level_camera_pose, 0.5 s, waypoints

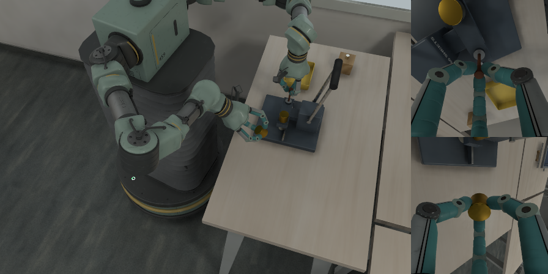R 121 1018 732, 69 73 0, 52 -50 -69, 24, tips 0 -20 146, 17 10 146, -18 10 146. L 244 1026 905, 0 100 0, -96 0 29, 9, tips 0 12 146, 11 -6 146, -11 -6 146. Base. Camera 1163, -4 82 57, 100 5 0
R530755433569573500552450431024t500500500i500500500m500500500 L561756476500600500404500529009t500500500i500500500m500500500 B500500500

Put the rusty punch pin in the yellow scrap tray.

R530754433569573500552450431010t500522488i472484480m528484481 L566746494515597484402517510000t500491495i488507492m511506493
